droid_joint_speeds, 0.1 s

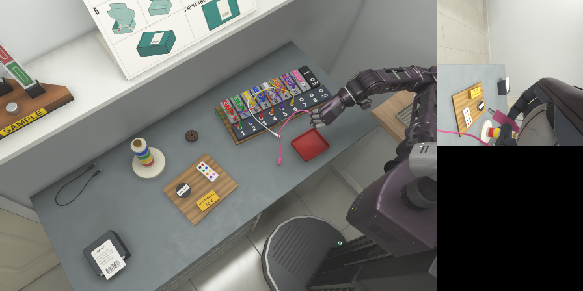R joints 36 77 -23 141 100 -51 -56, 374 -140 339, 61 19 -77, -19 98 10, 1, tips 16 29 90, 15 47 92, 5 38 52, -9 37 47, -19 35 42. Torso joints 846. Base. Camera 265 445 1261, 28 -32 -91, -77 -64 -2

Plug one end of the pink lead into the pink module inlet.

[1.13, -0.87, -0.24, -0.07, -0.69, -0.75, 0.57, 1.00, 0.000, 0.000, 0.000, 0.000, 0.000, 0.000, 0.000, 0.000, 0.000, 0.000, 0.000, 0.000, 0.000, 0.000, 0.000, 0.000, 0.000, 0.000, 0.00]
